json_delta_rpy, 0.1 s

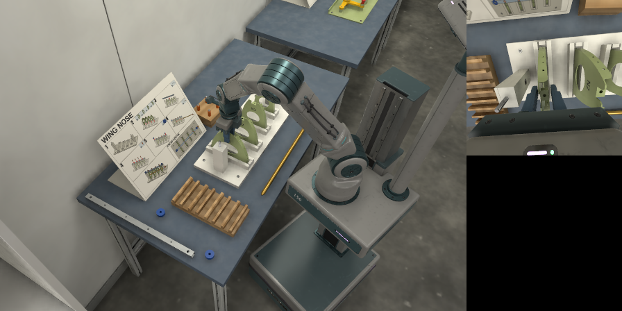R 194 -412 141, 1 1 -100, -95 -32 -1, 26. Base. Camera 829 341 1255, -41 -47 -78, -75 66 0

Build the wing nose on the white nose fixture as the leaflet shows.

{"arm": {"position": {"x": 0.0, "y": -0.1, "z": 17.6}}}
